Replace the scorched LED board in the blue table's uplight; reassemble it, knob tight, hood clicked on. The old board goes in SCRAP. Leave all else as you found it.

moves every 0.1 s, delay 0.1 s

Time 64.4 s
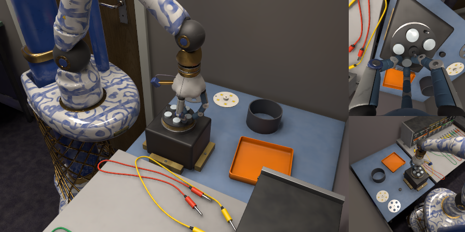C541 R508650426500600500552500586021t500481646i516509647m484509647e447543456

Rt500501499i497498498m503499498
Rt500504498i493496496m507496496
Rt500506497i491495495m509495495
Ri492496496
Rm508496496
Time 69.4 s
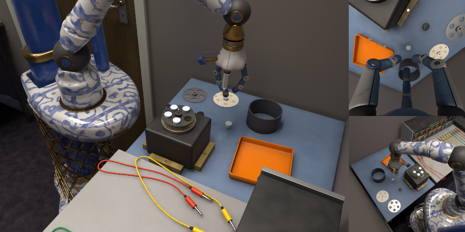C541 R537642450501600500533500594028t500478646i519511646m480510646e459548460

R452490476500492501500
R451499476500491501500
R451504476500491501500
R459510480500492501500
R474516487500493501500
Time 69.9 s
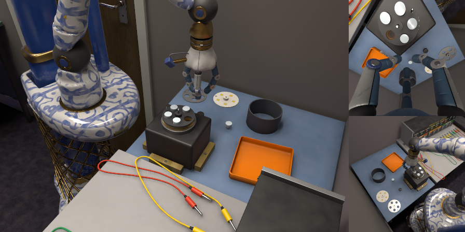C541 R512639438501600500518500598028t500478646i519511646m480510646e441541459

R488515493500496501500
hold
hold
R500500500
hold
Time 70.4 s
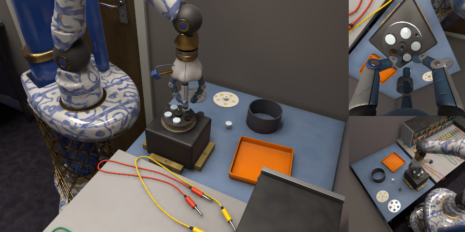C541 R507644435501600500513500599028t500478646i519511646m480510646e441541458

R500504500
R500510500
R500514500
R500513500
R500509500
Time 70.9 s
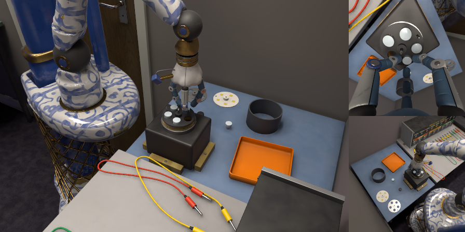C541 R507649435500600500513500599028t500478646i519511646m480510646e443542458

hold
hold
hold
hold
Rt500504500i496498500m504499500
hold
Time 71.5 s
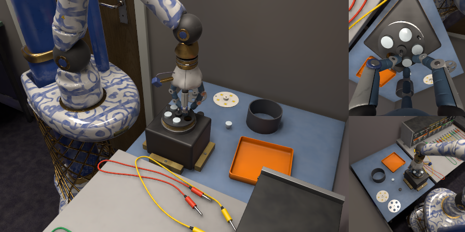C541 R507650435500600500513500599028t500479646i519511646m480510646e444542457

Rt500504500i496498500m504498500
Rt500504500i496498500m504498500
Rt500499500i499500500m501499500
Rt500502499i496498498m504498498
Rt500506497i492495495m508496496
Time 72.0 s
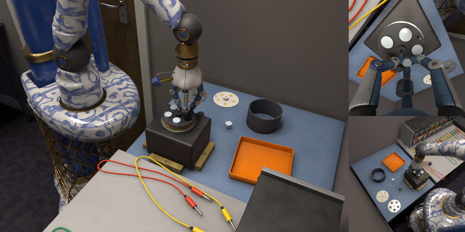C541 R507650435500600500513500599021t500482647i516509647m484509647e444542457

hold
hold
Ri493496497
hold
hold
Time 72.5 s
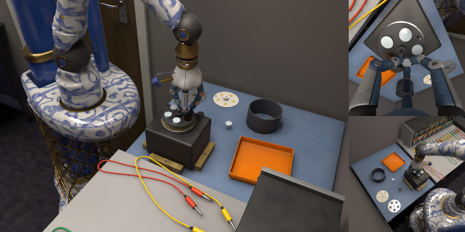C541 R507650435500600500513500599018t500483646i515508646m485509646e444542457

R500492500
R501482501
R508473507
R518470515
R529479525
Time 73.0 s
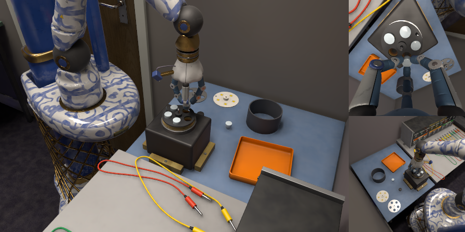C541 R510642437501600499513500599018t500483646i515508646m485509646e441541459

R538491532
R542498534
R542501536e532512508
R541507535
R540515534
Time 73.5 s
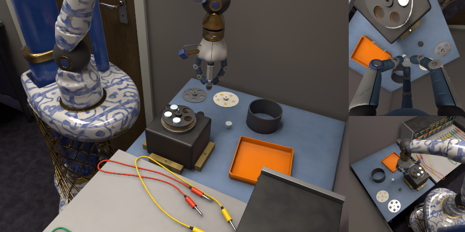C541 R529638454500600500513500599018t500483646i515508646m485509646e456547462

R534527529
R527538523
R519546516
R512551510m507495497
R506554505
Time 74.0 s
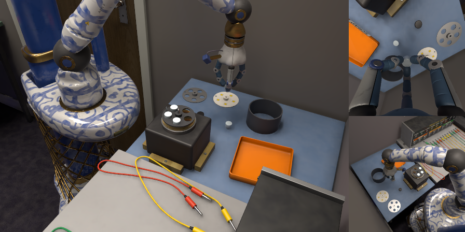C541 R544656467500600500513500599018t500483646i515508646m485509646e474558465

R502555502
R500549500
R499539499
R499526499
R500515499
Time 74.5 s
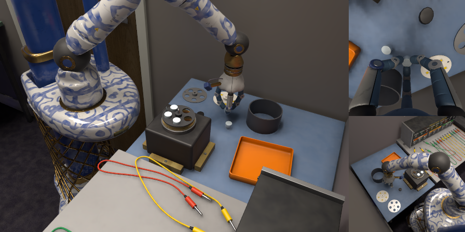C541 R546681468500600500513500599018t500483646i515508646m485508646e483567465

R500506499
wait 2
Rt500503499i497498498m504498498
Rt500499500i499500500m501500500
Ri501500500m499500500
Rt500498500i501501500m498501500
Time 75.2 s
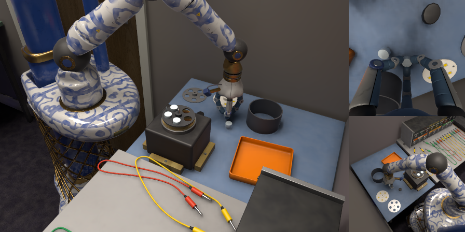C541 R546683468501600500513500599021t500482646i516509646m484509647e484568464

Rt500498500i502501500m498501500
Rt500498500i502501500m498501500
Ri502501500m498501500
Rt500499500
R500494500t500499500i501501500m499501500e497497504
R500484500t500499500i501501500
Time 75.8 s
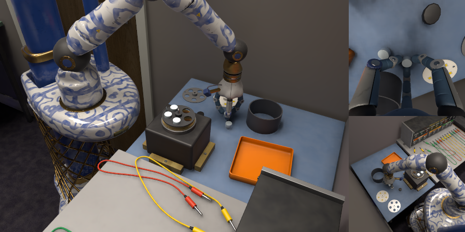C541 R546683468500600500513500599026t500479646i518510646m481510646e483568465

R500470501
R500455500t500499500
R498447498
R495444497
R489447493
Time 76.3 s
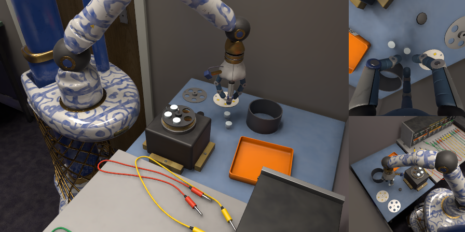C541 R545660467501600500513500599028t500478646i519511646m481511647e473558465

R482450488
R473457482
R465467478
R458478473
R455488470
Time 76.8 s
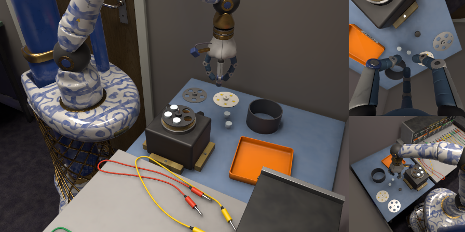C541 R529639458501600500513500599028t500478646i519511646m481511647e454546462

R453495469
R452499469
R452502469
R454505470
R462510475
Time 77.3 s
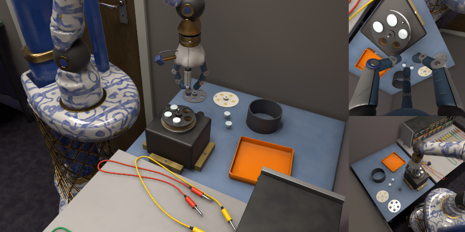C541 R505639441501600500513500599028t500478646i519511646m481511647e435539461

R475516484
R488515492
R496508497
hold
hold
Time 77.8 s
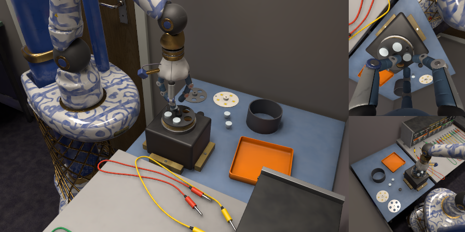C541 R498644437501600500513500599028t500478646i519511646m481511647e433539460

hold
R500506500
R499513500
R500515500
R500511500
R500506500
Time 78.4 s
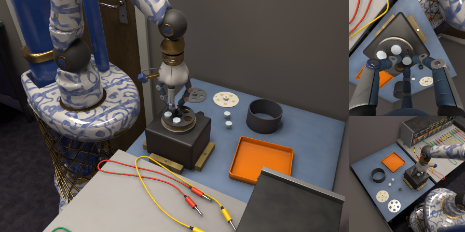C541 R498649437500600500513500599028t500478646i519511646m481511647e436540459

hold
hold
Rt500500501
Rt500502501i498499500m502499500
Rt500504500i496498500m504498500
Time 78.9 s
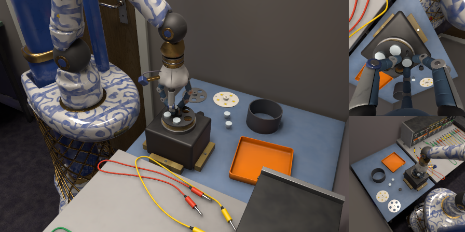C541 R498650437500600500513500599027t500479647i519511646m481511646e436540459

Rt500505500
Rt500506500i496498500m504498500
Rt500505500i496497500m504497500
Rt500502498i497498498m504498498
Rt500505497i492495496m508495496
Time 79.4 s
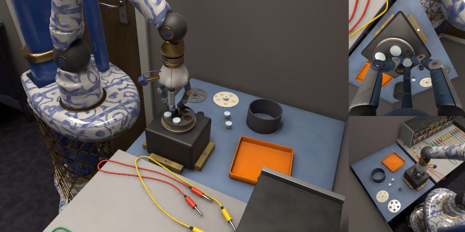C541 R498650437500600499513500599019t500483647i516509647m485509647e436540459

Rt500506496i491495495m509495495
Ri492496496m508496496
hold
Rt500505498
hold
